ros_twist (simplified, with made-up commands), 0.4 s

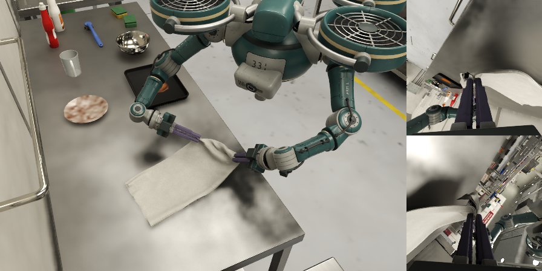R 254 -182 79, -9 95 -29, -61 18 77, 4. L 305 -17 90, -37 -67 -64, 89 -5 -45, 4. Camera 1094 150 977, -67 -24 -70, -35 93 1

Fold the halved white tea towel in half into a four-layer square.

right_twist: {linear: {x: 0.004, y: -0.004, z: -0.005}, angular: {x: -0.04, y: 0.47, z: -0.13}}
right_gripper: {position: 0.006}
left_twist: {linear: {x: 0.002, y: 0.000, z: 0.000}, angular: {x: 0.11, y: 0.20, z: 0.20}}
left_gripper: {position: 0.006}
